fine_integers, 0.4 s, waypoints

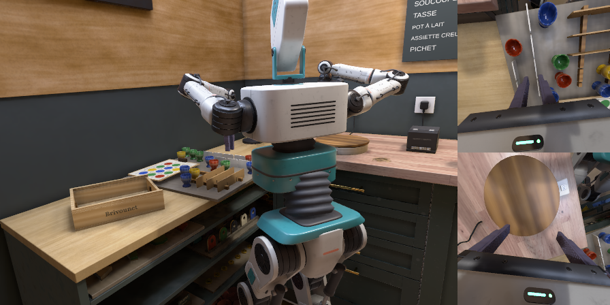R 338 -384 213, 0 0 -100, 0 100 0, 128. L 534 35 107, 0 0 -100, -56 83 0, 26. Base. Camera -813 595 457, 90 -37 -25, -39 -92 -5
33800,-38355,21287,-3,-31415,13,12800,53383,3470,10692,-9189,30028,-8,2626,0,0,0

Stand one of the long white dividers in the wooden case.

33781,-38364,21292,-3,-31419,12,12800,49560,1244,9420,-9188,30032,22,2626,-6,0,0
